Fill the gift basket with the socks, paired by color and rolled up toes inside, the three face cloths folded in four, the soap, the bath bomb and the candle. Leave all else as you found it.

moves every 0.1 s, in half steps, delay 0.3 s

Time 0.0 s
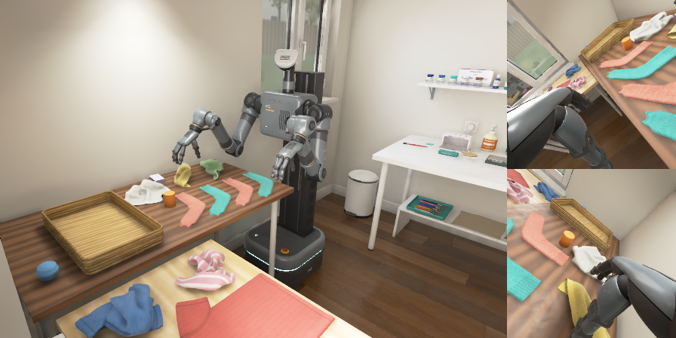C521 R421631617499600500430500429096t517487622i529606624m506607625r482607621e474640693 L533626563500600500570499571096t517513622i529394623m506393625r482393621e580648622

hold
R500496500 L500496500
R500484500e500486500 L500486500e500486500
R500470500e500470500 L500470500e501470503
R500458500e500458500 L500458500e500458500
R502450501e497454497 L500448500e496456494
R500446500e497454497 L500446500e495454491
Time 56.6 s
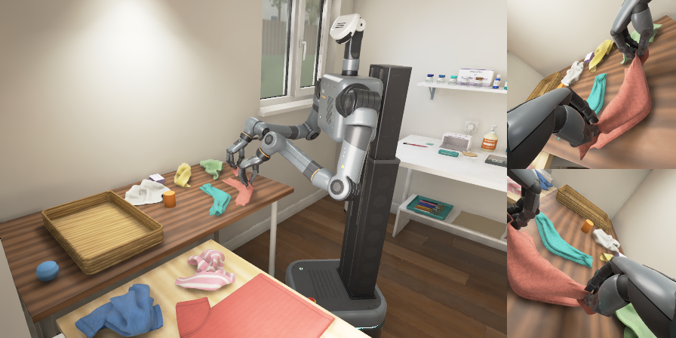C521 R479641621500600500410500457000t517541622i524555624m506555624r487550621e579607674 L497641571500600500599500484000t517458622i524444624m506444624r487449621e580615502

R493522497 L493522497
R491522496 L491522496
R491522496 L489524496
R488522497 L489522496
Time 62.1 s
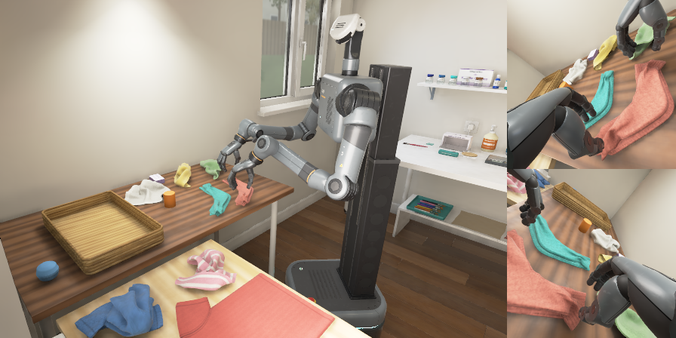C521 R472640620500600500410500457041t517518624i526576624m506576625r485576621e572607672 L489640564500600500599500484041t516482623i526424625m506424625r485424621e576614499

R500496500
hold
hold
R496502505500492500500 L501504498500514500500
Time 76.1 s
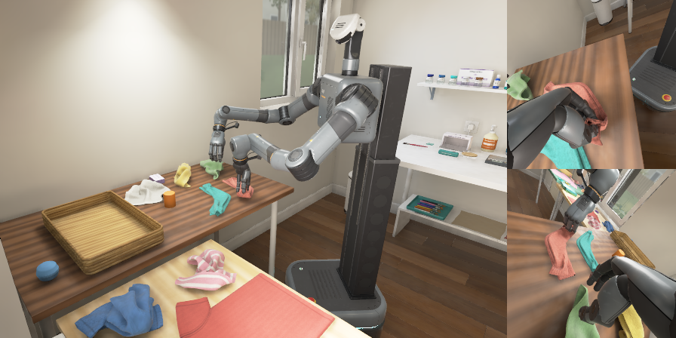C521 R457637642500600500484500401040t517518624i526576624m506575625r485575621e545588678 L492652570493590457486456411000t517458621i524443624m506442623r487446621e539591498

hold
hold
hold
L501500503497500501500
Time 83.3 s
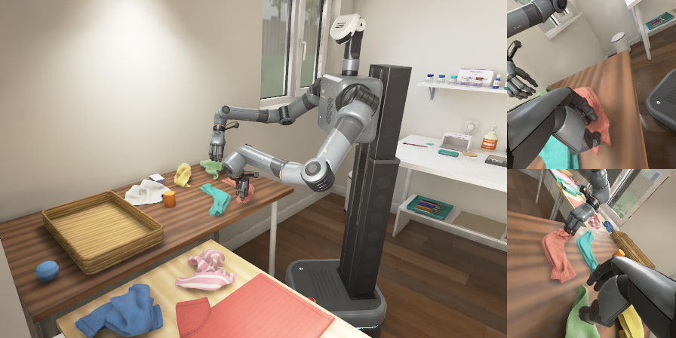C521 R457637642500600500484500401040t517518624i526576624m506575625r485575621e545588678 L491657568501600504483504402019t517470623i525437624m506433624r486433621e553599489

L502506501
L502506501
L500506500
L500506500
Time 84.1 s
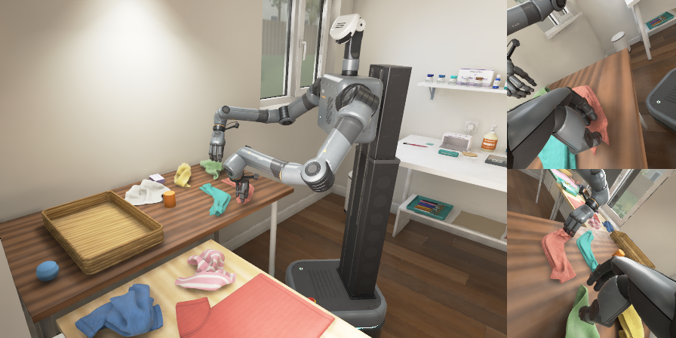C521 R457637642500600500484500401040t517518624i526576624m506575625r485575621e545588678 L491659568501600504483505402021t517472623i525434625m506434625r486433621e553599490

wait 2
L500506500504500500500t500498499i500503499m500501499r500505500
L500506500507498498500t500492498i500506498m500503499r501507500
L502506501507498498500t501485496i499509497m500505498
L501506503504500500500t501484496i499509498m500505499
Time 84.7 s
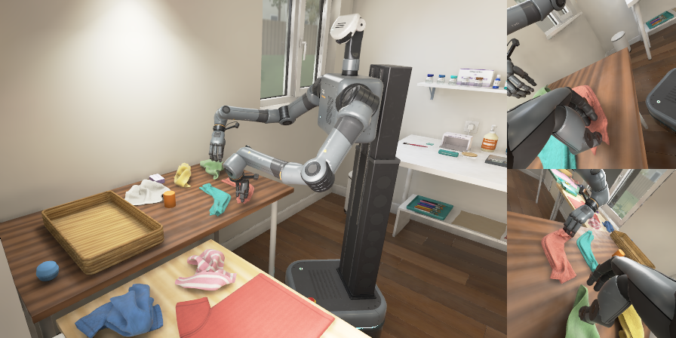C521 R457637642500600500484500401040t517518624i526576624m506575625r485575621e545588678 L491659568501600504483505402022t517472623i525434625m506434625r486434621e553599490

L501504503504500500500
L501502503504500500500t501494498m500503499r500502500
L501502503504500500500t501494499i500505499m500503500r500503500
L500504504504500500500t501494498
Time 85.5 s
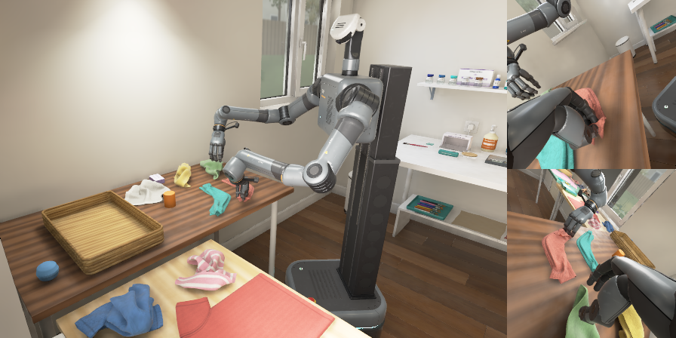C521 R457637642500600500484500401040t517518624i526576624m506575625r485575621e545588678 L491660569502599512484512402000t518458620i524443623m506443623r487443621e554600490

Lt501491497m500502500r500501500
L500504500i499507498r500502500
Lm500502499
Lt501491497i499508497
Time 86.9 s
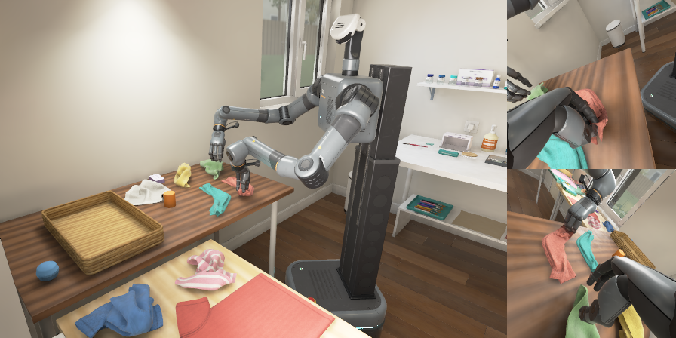C521 R457637642500600500484500401040t517518624i526576624m506575625r485575621e545588678 L492651573498599486484486402000t517457621i524444624m506445623r487447621e548597492

L509494549464500505500r500501500
L509504549465500506500
L508512546467500506500
L507518542470502505500
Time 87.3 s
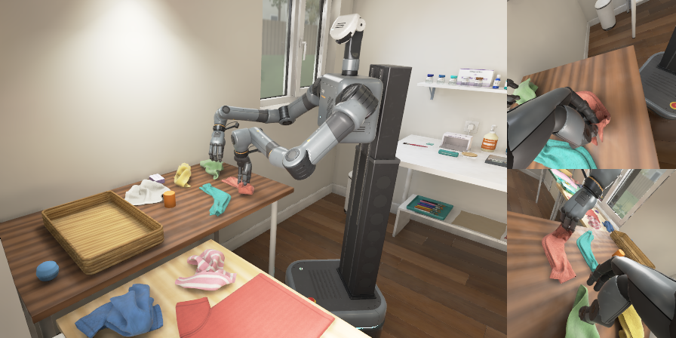C521 R457637642500600500484500401040t517518624i526576624m506575625r485575621e545588678 L493647582494591459485458410000t517457621i524444624m506445623r487448621e536592506

L508520535470502505500
L505522526472500506500
L503522519477500504500
L503514510488500502500
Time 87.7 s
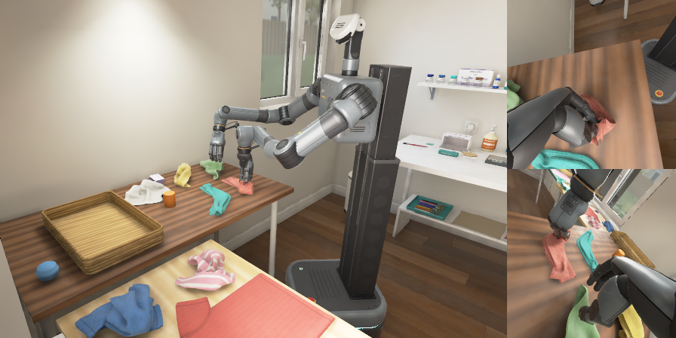C521 R457637642500600500484500401040t517518624i526576624m506575625r485575621e545588678 L494649590491580440487440421000t517457621i524444624m506445623r487448621e532590519

hold
hold
L501500498500500500500
hold
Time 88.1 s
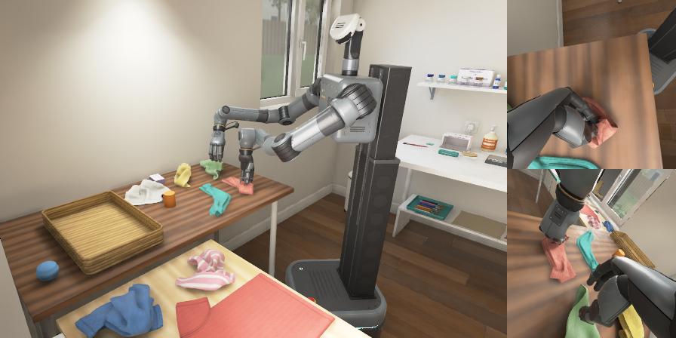C521 R457637642500600500484500401040t517518624i526576624m506575625r485575621e545588678 L495652593489570430488429431000t517457621i524444624m506445623r487448621e531588530

L501502503504500500500t502490497
L500504504518500498500t501496499i500504498m500501500r500497500
L502508505529500497500t500506501i500497500m500495501r499492500
L501508503535500494500t500512502i501494500m500493501r499492499
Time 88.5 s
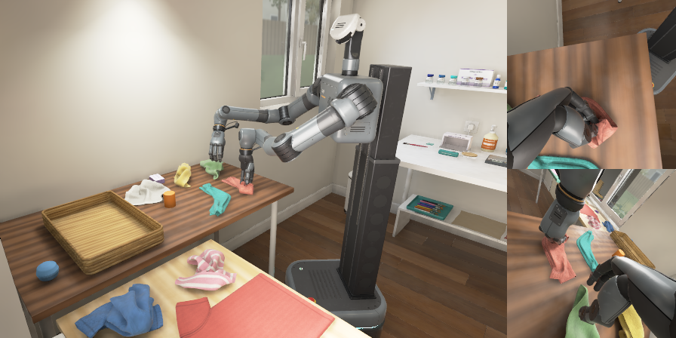C521 R457637642500600500484500401040t517518624i526576624m506575625r485575621e545588678 L495652593489571430488429430000t517457621i524444624m506445623r487448621e531588530

L501506503535500494500m500494501r499493500
L501504503536500495500t500510502i501493501m500494501r499493500
L501502503537500493500
L499500502537500493500t500505500i500495500m500495500r499494500
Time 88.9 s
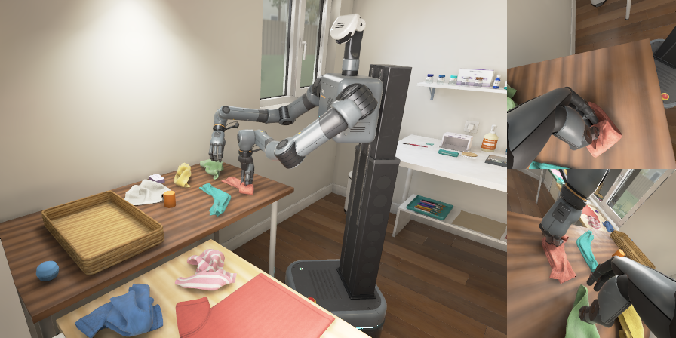C521 R457637642500600500484500401040t517518624i526576624m506575625r485575621e545588678 L495654594491584447486446417008t517465622i525440624m506440624r486441620e533591523

L499498502536500495500m500497500r500497500
L500498500536500495500t500503500i500497500m500497500r500497500
L500498500532500495500
L500498500519500497500
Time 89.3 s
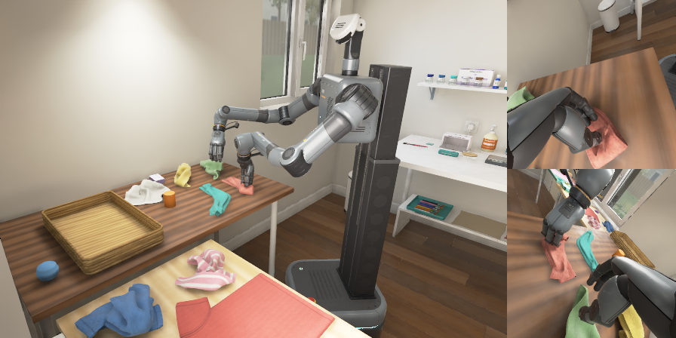C521 R457637642500600500484500401040t517518624i526576624m506575625r485575621e545588678 L495655596495596472485472405022t517472624i525434624m506434625r486434621e538596514

hold
hold
hold
hold
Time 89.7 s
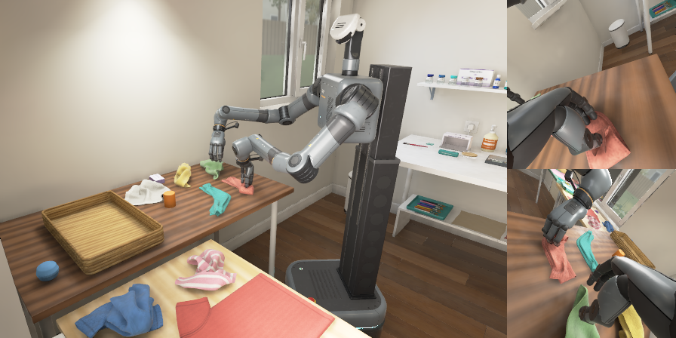C521 R457637641500600500484500401040t517518624i526576624m506575625r485575621e545588678 L496654597498599490484490402026t517475624i525432625m506432625r486432621e543599508

L500500504510500497500
L500498511521500495500
L501498513526500495500
L501496513523500496500
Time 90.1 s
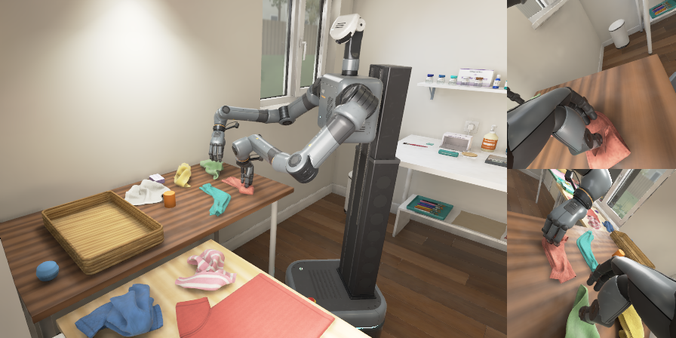C521 R457637642500600500484500401040t517518624i526576624m506575625r485575621e545588678 L496655597498600491484491402026t517475624i525432625m506432625r486432621e543599508

L502492512519500497500
L502486512516500498500t500501500i500499500m500499500r500499500
L501482509513500499500
L501478503511500500500t500502500i500498500m500498500r500498500
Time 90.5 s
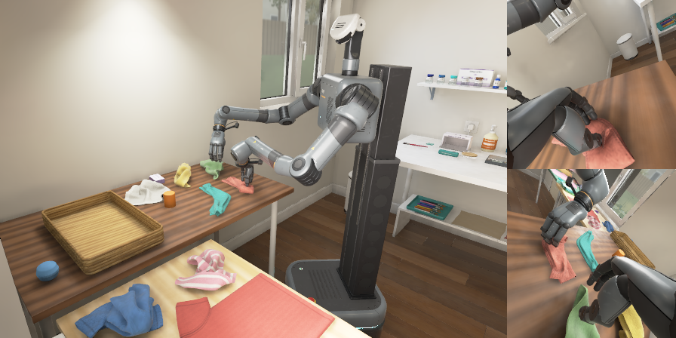C521 R457637642500600500484500401040t517518624i526576624m506575625r485575621e545588678 L496654600502600508484508402026t517475624i525432625m506432625r486432621e546601507

L500470494512500498500t500503500i500497500m500497500r500496500
L500468485514500497500t500503500m500497500r500497500
L499480487510500497500i500498500
hold
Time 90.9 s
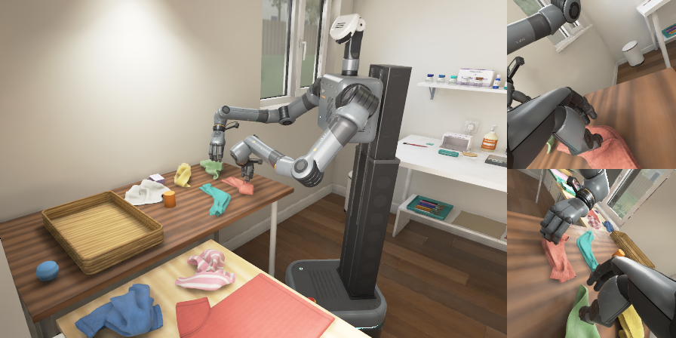C521 R457637642500600500484500401040t517518624i526576624m506575625r485575621e545588678 L496648602503598519484519403030t517476624i526430625m506430625r485430621e548602505

hold
hold
hold
hold
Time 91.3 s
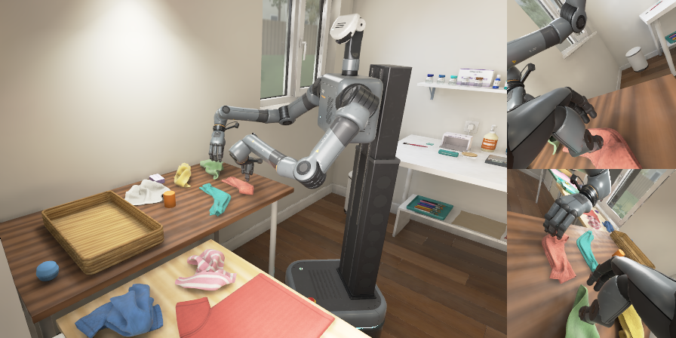C521 R457637642500600500484500401040t517518624i526576624m506575625r485575621e545588678 L496646600504597523485523404034t517478624i526428625m506428625r485428621e549602503

hold
hold
hold
hold
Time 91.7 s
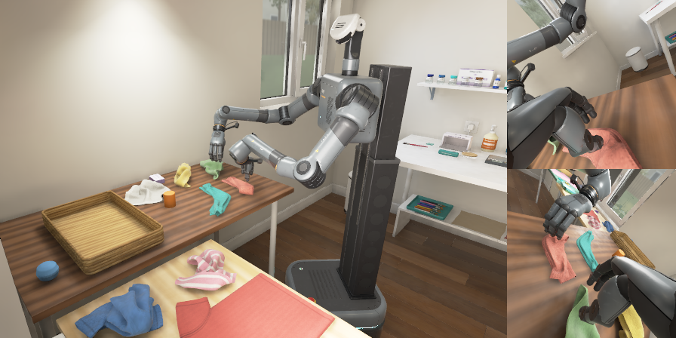C521 R457637642500600500484500401040t517518624i526576624m506575625r485575621e545588678 L496646600504597523485523404034t517478624i526428625m506428625r485428621e548602503

hold
L500502474497500501500t500502500i500499500m500499500r500498500
L497506447496500500500i500498500m500498500
L496506434495502502500t500503500i500497500m500497500r500497500
L497508437496502500500i500498500m500498500
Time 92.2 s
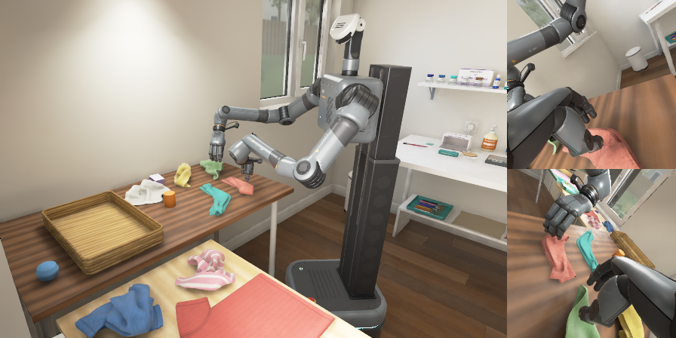C521 R457637642500600500484500401040t517518624i526576624m506575625r485575621e545588678 L496646600504597523484523404034t517478624i526428625m506428625r485428621e549602502

L498514456500500500500
L498522478507500498500t500501500i500499500m500499500
L498526484510500497500
L497526486510500497500i500501500m500500499
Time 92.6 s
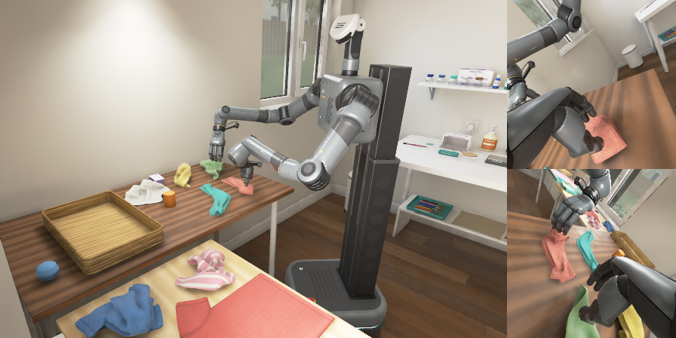C521 R457637642500600500484500401040t517518624i526576624m506575625r485575621e545588678 L495647588503598519484520403039t517481624i526425625m506425625r485425621e551601495

L497524490i500501500m500501500
L501522498t500499500r500502500
L501518503m500501500r500501500
L501516503
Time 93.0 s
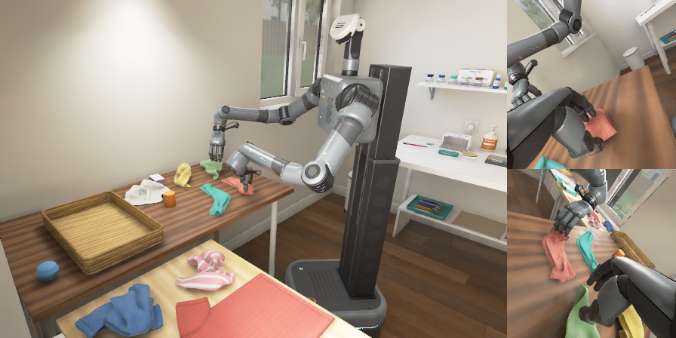C521 R457637642500600500484500401040t517518624i526576624m506575625r485575621e545588678 L495652584504597525484526405040t516481624i526425625m506425625r485425621e554602494

L500510500
hold
hold
hold
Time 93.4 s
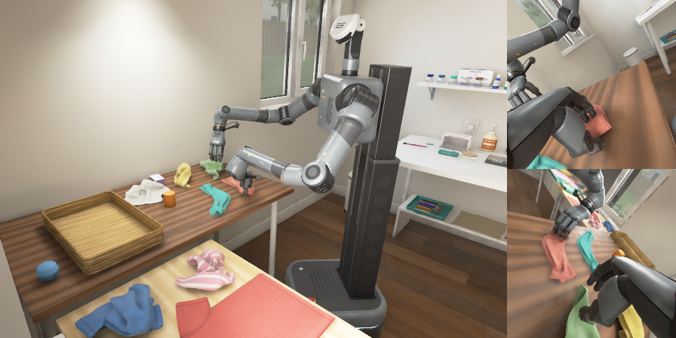C521 R457637642500600500484500401040t517518624i526576624m506575625r485575621e545588678 L495657584504596526484526405039t517481624i526426625m506426624r485426621e554603495

L501500503t500499500i500501500m500501500r500501500
L501500503502498501500t500495500i500505500m500505500r500505500
L502500505504498500500
L502502505504500500500t500495500i500505500m500505500r500505500
L500502506509500499500t500495500i500505500m500505500r500505500
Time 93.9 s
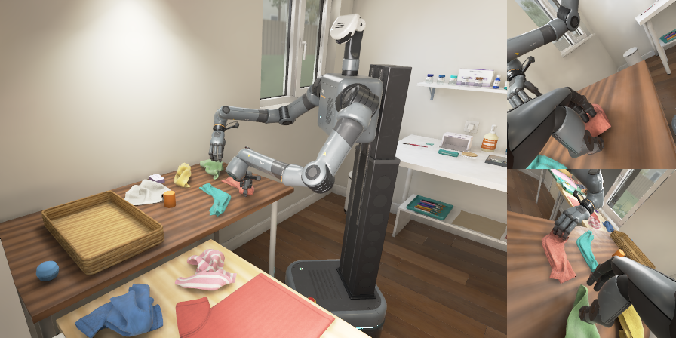C521 R457637642500600500484500401040t517518624i526576624m506575625r485575621e545588678 L495657584504596526484526405037t517480624i526426625m506426624r485426621e555603495

L500502504512500498500i500505500r500505500
L500500504510500497500t500496500i500505500m500505500r500505500
L500500504509500499500t500496500i500505500m500505500r500505500
L501502503512500498500t500495500i500505500r500504500
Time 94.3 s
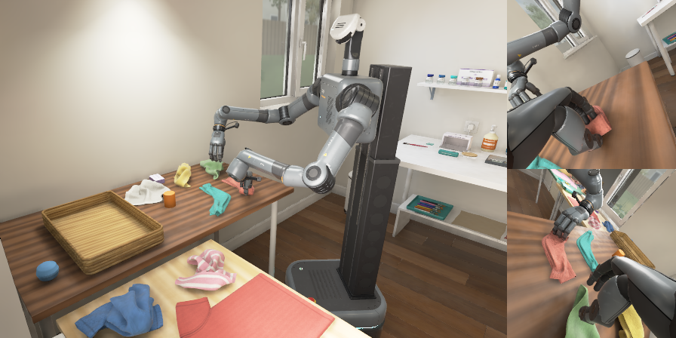C521 R457637642500600500484500401040t517518624i526576624m506575625r485575621e545588678 L495657585504595530485530406026t517475624i525432625m506432624r486432621e555604496

L501502503512500498500t500497500i500501500m500501500r500503500
L499500502507500498500t501493498i500504499m500502500r501506500
L500500500t501486496i499508498m500504499
Lt502482494i499511497m500506498
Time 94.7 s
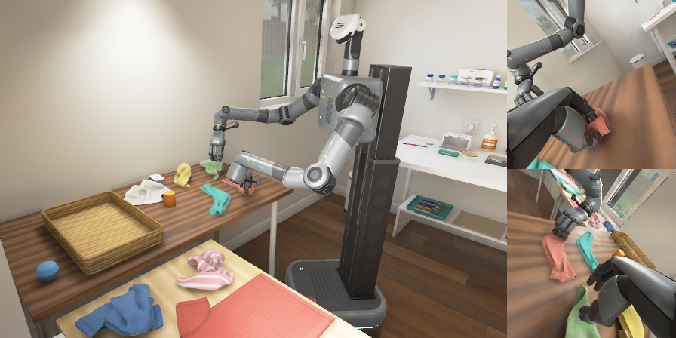C521 R457637642500600500484500401040t517518624i526576624m506575625r485575621e545588678 L495657586506592538485538409016t517470624i525438625m506438624r486438621e556605497

Lr500502500
Lt502490497r500502500
Lt501498500i500503499m500502500
Lt500501500i500501499m500501500
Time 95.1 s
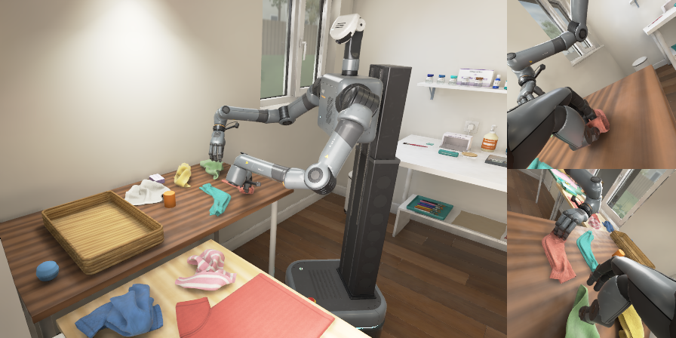C521 R457637642500600500484500401040t517518624i526576624m506575625r485575621e545588678 L495657586506591541486541410005t517462622i525442624m506440624r487444621e557606498

Lt500502501i500501500r500501500
Lt500503501i500500501
Lr500501500
Li500501500r500501500
Lt500499500m500501500r500502500
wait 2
L502486507486500503500t500497499i500501499
L501472513473500504500t501492498i500505499m500502500
L502464518465496506500t501486496i499508498m500504499
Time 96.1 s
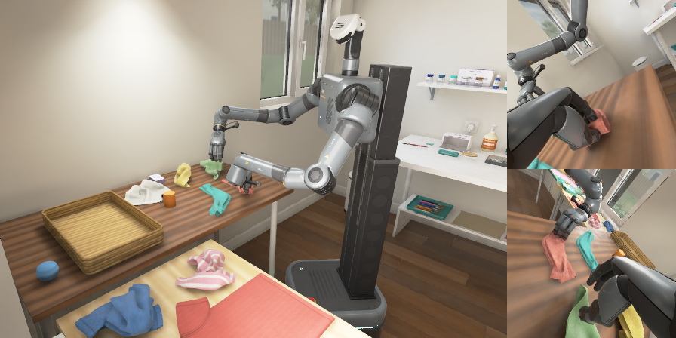C521 R457637642500600500484500401040t517518624i526576624m506575625r485575621e545588678 L495657586506591541486541410008t517467624i524442625m506441624r487447621e557606498

L503464520464492505500t502482494i499510497m500505498
L503466525464488503500i499510496m500505498r500501500
L503470529467482502500t502487496i499508497
L503476536469478503500t502491497i500506498m500503499
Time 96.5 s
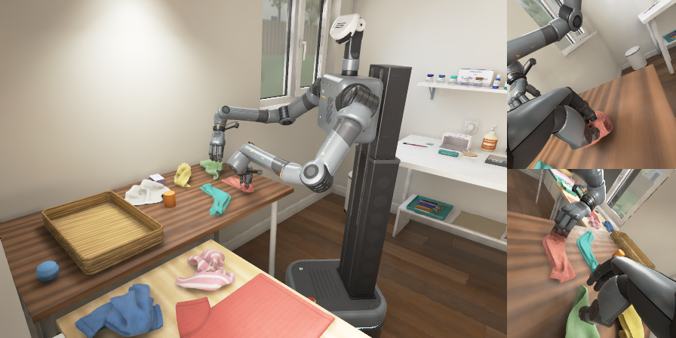C521 R457637642500600500484500401040t517518624i526576624m506575625r485575621e545588678 L495652589503598522486522403004t517463623i524444625m506442624r487447621e553603496

L502480537473476502500r500501500
L503488531481478499500t502491497
L504494523486480499500t501492497i500505498
L503496520487482499500t501492498
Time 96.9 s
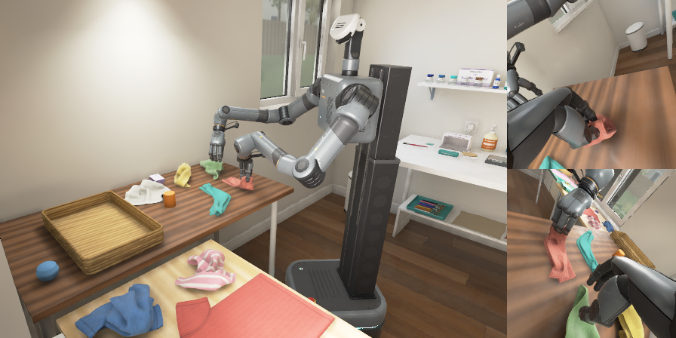C521 R457637642500600500484500401040t517518624i526576624m506575625r485575621e545588678 L496646595500600495502495400003t516463623i524444625m506443624r487448621e546600502

L503498520489484500500t501493498
L499498519490484498500t502491497
L493500517488484497500
L490502515488484497500
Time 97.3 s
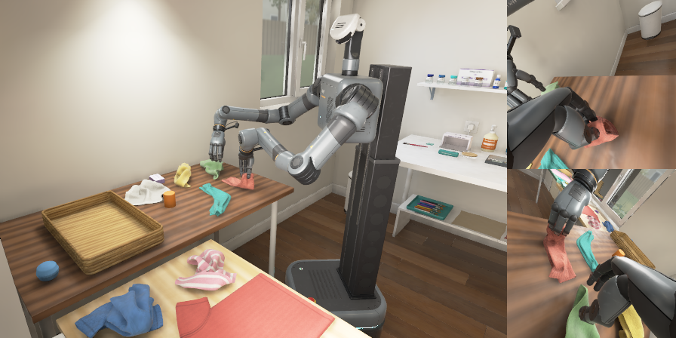C521 R457637642500600500484500401040t517518624i526576624m506575625r485575621e545588678 L496645599502599486514486402003t516464623i524444624m506443624r487449621e544600507

L490502513490486498500
L495500507494490500500t502490497i500506498m500503499
Lt502489497
hold
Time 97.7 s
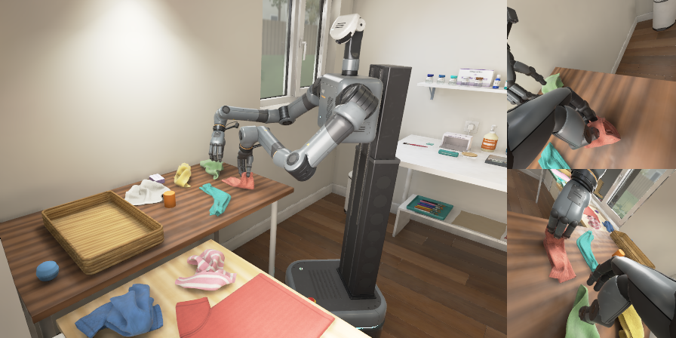C521 R457637642500600500484500401040t517518624i526576624m506575625r485575621e545588678 L495645603506597477526476406003t516463623i524444624m506443624r487449621e541599514

hold
L500500500t502490497
Lt502492497i500505498
Lt502492498i500505499
